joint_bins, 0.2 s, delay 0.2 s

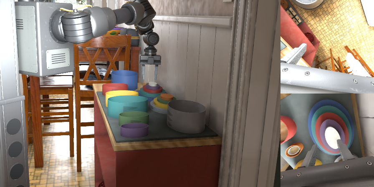R joints 103 9 -129 56 -65 31 -77, 668 -207 122, 0 0 -100, 60 -80 -1, 53. L joints -36 136 34 121 -61 24 155, 439 371 249, 0 0 -100, 0 100 0, 110. Torso joints 676. Base. Camera -827 -1120 451, 82 53 -23, 55 -84 2

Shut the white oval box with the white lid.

127 128 130 125 125 128 123 123 128 128 128 128 128 128 128 255 128 128 128 128
